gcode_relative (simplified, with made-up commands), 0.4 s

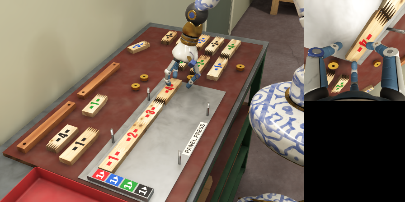R 504 -20 56, 19 16 -97, 98 6 20, 67, tips 0 -42 146, 36 20 146, -36 20 146. Base. Camera 100 963 722, 38 -72 -58, -90 -44 -3

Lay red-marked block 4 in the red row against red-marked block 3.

G91 G1 X-9.9 Y-11.6 Z-12.3 A3.9 B2.1 C2.5 S67.2
